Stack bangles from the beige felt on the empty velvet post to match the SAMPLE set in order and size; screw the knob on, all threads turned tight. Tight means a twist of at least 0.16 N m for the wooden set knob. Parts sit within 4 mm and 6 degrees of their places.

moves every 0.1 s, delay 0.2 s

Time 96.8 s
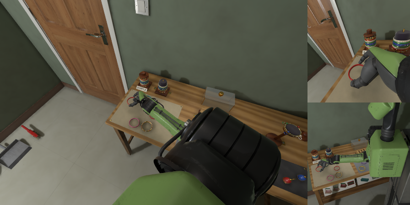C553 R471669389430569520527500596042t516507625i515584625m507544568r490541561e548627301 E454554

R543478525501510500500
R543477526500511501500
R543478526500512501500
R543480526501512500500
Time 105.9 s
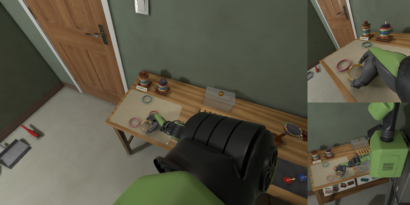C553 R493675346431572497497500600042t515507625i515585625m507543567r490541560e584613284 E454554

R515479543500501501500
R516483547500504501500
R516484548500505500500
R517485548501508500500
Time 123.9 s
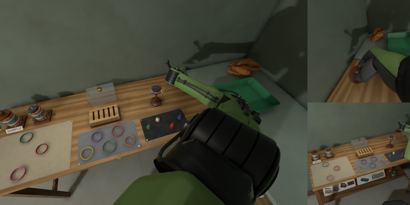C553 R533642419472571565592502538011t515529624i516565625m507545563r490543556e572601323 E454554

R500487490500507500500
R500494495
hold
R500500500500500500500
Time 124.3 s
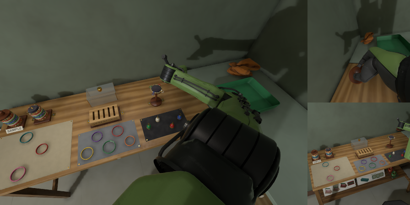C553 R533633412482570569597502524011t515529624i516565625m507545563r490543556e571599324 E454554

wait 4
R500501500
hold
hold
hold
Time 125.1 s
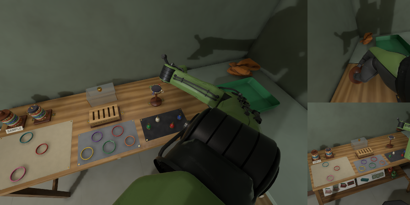C553 R533633412482570569597502523011t515529624i516565625m507545563r490543556e571599324 E454554

B500500503
B499500510
B498500522
R499499500 B498500534
R498499500 B497500545
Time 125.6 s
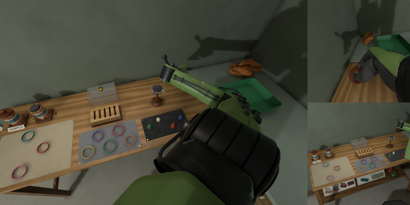C553 R533633412482570569597502524011t515529624i516565625m507545563r490543556e572599323 E454554

R498499500500500500500 B496500555
B496500563
R499499499 B496500569
B495500574
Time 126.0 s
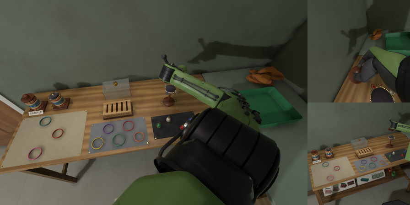C553 R533633412482570569597502524011t515529624i516565625m507545563r490543556e571600324 E454554

B495500578
B495500579
B495500579
B495500576
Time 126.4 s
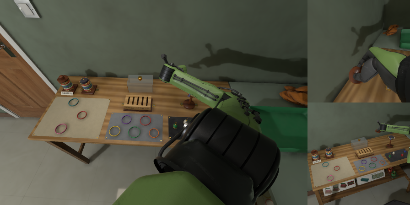C553 R533633412482570569597502524011t515529624i516565625m507545563r490543556e571600324 E454554

B495500573
B495500567
B496500559
B497500551
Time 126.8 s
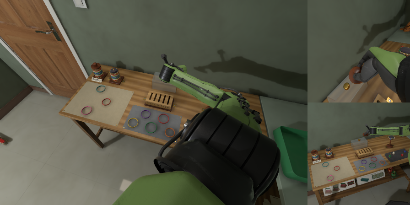C554 R533633412482570569597502524011t515529624i516565625m507545563r490543556e573600322 E454554

R500500500 B497500541
B498500530
R501500500 B499500518
B501500507
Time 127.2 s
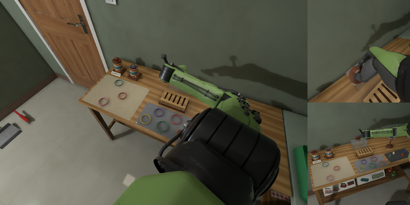C554 R533633412482570569597502524011t515529624i516565625m507545563r490543556e572600323 E454554

R501501500 B508500502
B522500502
R499501501 B536500504
Rt503520494 B548500507
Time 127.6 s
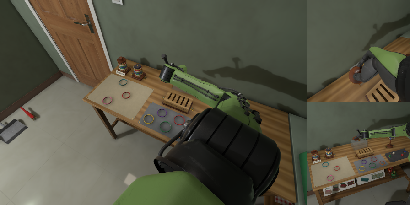C553 R533633413482570569597502524011t515529624i516565625m507545563r490543556e571600324 E454554

B556500509
B560500509
B559500509
R500499499 B555500509
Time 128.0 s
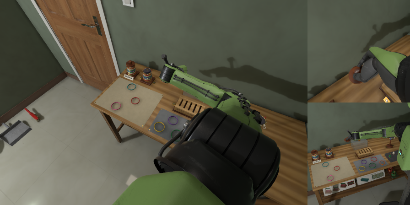C554 R533633412482570569597502524011t516528624i516565625m507545563r490543556e574599321 E454554

B547500508
B536500507
B523500504
hold
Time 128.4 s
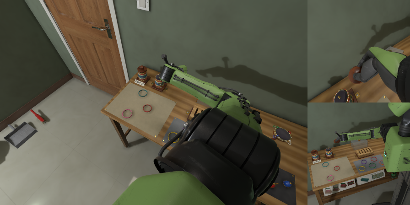C554 R534633412482571569597502523011t516528624i516565625m507545563r490543556e572599323 E454554

hold
hold
hold
hold
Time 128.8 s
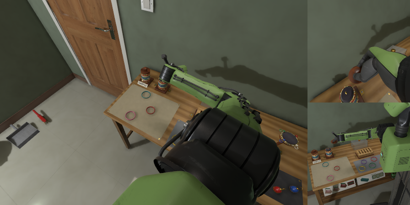C553 R533633412482570569597502523011t516528624i516565625m507545563r490543556e571599324 E454554

hold
hold
hold
hold
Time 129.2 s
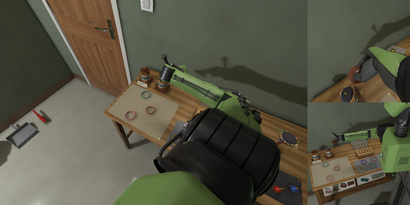C554 R533633412482570569597502524011t516528624i516565625m507545563r490543556e572599324 E454554

hold
R497502502500497500500
R495505504500493500500
R492510507500489499500
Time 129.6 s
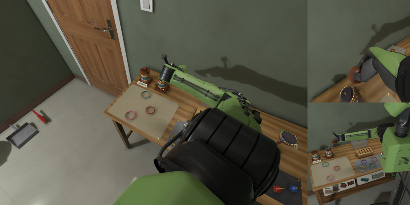C553 R533633412482570569597502524011t516528624i516565625m507545563r490543556e572599324 E454554

R488513510500485499500
R485516512500483500500
R484517513500482500500
R483519514500482499500
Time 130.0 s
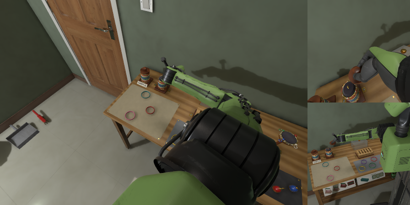C553 R529638416470571564591501541011t516528624i516565625m507545563r490543556e572600323 E454554

R481519514500483499500
R482516513501487500500
R486513510500492500500t501520494
R492507505500496500500
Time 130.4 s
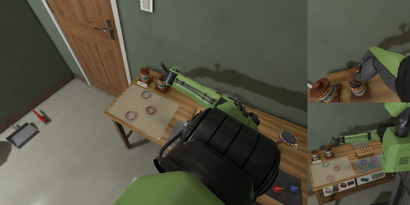C553 R521646421456571555578500562011t516528624i516565625m507545563r490543556e569604322 E454554

hold
hold
hold
R500500500
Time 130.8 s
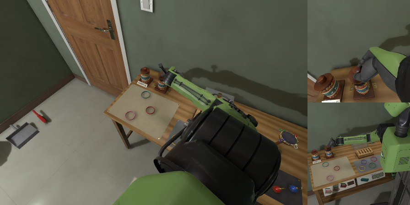C553 R518648423453571553575500566011t516528624i516565625m507545563r490543556e565607322 E454554

hold
R500501500
R501503500500499500500
R501504500
R501505500500498500500
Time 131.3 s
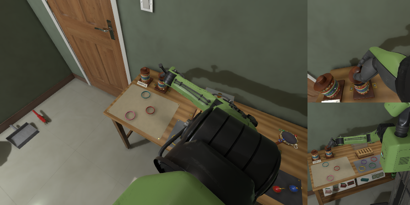C553 R518649423453571553575500567011t516528624i516565625m507545563r490543556e565607322 E454554

R501504500
hold
hold
R500500500
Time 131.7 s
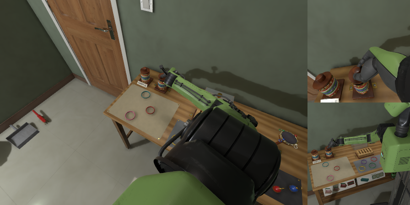C553 R518651423452571552573500568011t516528624i516565625m507545563r490543556e565607321 E454554

hold
R500501500
R500504500500499500500
R500505500500498500500
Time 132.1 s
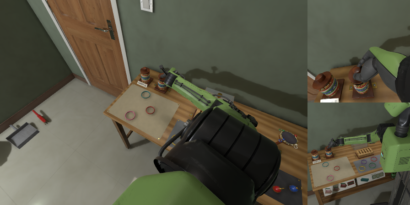C553 R518651423452571552573500568011t516528624i516565625m507545563r490543556e565607321 E454554

hold
hold
hold
R499501500495506496500t500510497i501490497
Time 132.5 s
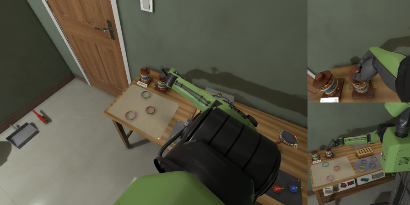C553 R518652424451571551572500570011t517528625i516564625m507545563r490543556e565607321 E454554

R497500499491511492500t500501500i500500501
R496500499488511490500t500499500i500502500
R495500499487508490500t500497500i500502500
R495498499487506491500t500496500i500502499
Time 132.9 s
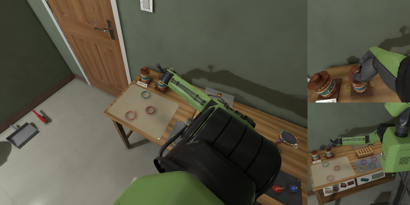C553 R518652423461578549578500562013t516528625i516566626m507545563r490543556e560609323 E454554

R496497498488503491500t500492500i500506500m500499503r500499502
R496498499488500491500t499485500i500516499m500499507r500499505
R496498499487498491500t499486500i500519499m500499509r500499506
R496499500487495491500i500512499r500499505
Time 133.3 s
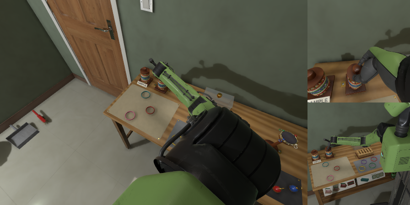C553 R517652422476590536582500557022t516522625i516572626m507544564r490542557e549610327 E454554

R497499500489492491500i499502500m500500505r500499505
R498500500491491493500r500499504
R498501499493492494500
R498501499494492495500i500499500
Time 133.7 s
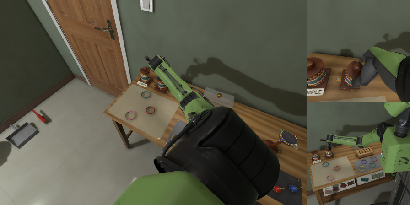C554 R516652421486597518577500564040t515510625i515586625m507543573r490541564e541608331 E454554

R498501500495492495500r500500501
R499501500495491495500
R499502500495489494500
R498503500495488494500
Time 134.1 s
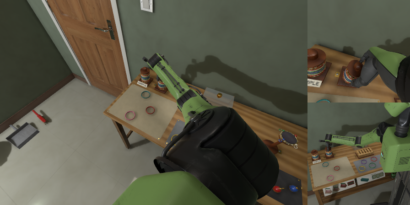C553 R515653421493600506568500574040t515509625i515585625m507543574r490540566e537607333 E454554

R498504499496490495500
R500504496497496497500i501498501
R503504493499502499500
R503504489499505500500i501496501
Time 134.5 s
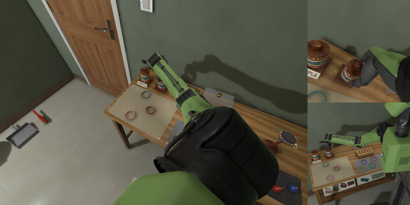C553 R515653420500600501557499582041t515509625i514587625m507543574r490540566e537607334 E454554

R502505486499505500500i500495500
R498505486i500493500
R493505487i500492500
R489505489499499501500
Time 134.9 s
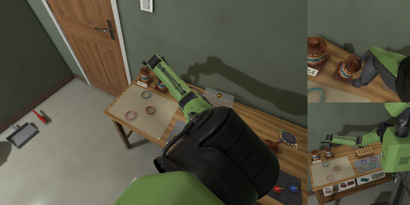C553 R516653416501600501561499579041t515509625i515588626m507543574r490540566e539608332 E454554

R487505491499496501500i501492500
R486504494498494500500i502492500
R485504498498493500500
R485505503499493501500i502494500
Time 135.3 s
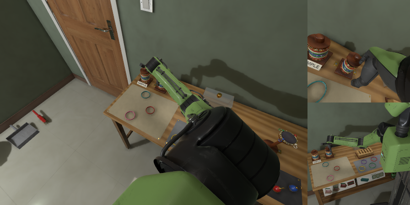C553 R513653412501600501559499581040t515509625i514585625m507543574r490540566e541610330 E454554

R485505506500493501500i502496500
R488505510499494501500i503499500
R491505513499495500500i502502501
R495505515i502505501
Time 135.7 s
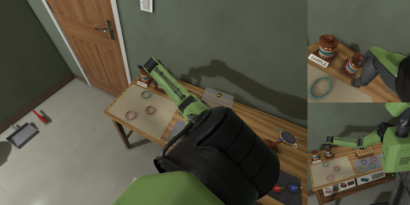C553 R509653413500600501550499587036t515509625i515577625m507543574r490540566e538611330 E454554

R499505515499498500500i501507501
R504505514499500500500i500509500
R507505512499502500500i499510500
R511505509499504500500i499509500
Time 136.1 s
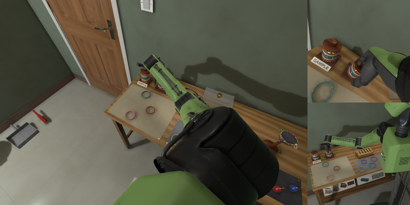C553 R508653418500600501546499589036t515509625i517577626m507543574r490540566e536609332 E454554

R513505506499506500500i499507500
R514505502499507500500i498505500
R513505498499507500500
R510505494499507500500i498502500
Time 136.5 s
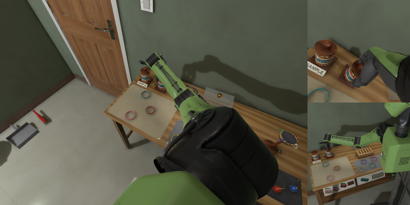C553 R513653421500600501552499585040t515509625i517586625m507543574r490540566e535607334 E454554

R508505491499507500500i498501500
R506505489499507500500i498499500
R503504487499506500500i499497500
R499504487i499496500
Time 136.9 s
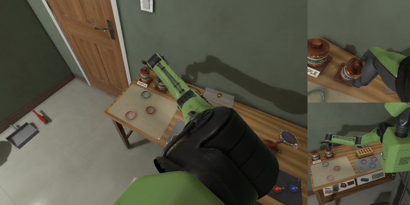C553 R516653419500600501559499581042t515509625i515589625m507543574r490540566e538607333 E454554

R495504487i500495500
R491504488499499500500i500494500
R488504490499496500500i501493500
R486504494499494501500i502493500
